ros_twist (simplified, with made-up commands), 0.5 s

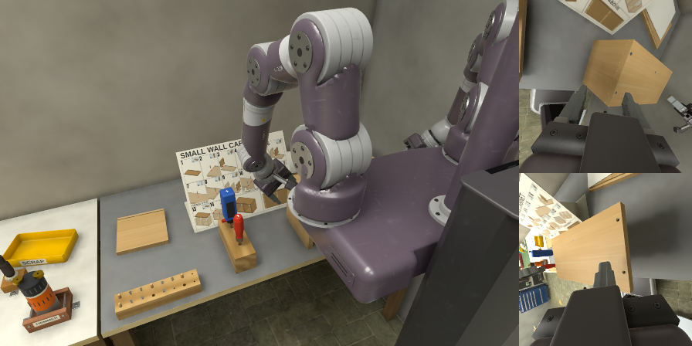R 388 -310 1039, 39 55 -74, 3 -81 -58, 0. L 392 105 1042, 21 -54 -81, 13 -81 57, 66. Base. Camera -312 465 1659, 76 -30 -57, -38 -93 -2

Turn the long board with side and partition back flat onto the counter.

right_twist: {linear: {x: -0.003, y: -0.003, z: 0.000}, angular: {x: 0.01, y: -0.01, z: 0.00}}
right_gripper: {position: 0.000}
left_twist: {linear: {x: -0.004, y: -0.003, z: 0.002}, angular: {x: 0.01, y: -0.01, z: 0.00}}
left_gripper: {position: 0.066}
cmd_vel: {linear: {x: -0.063, y: -0.090}, angular: {z: 0.000}}
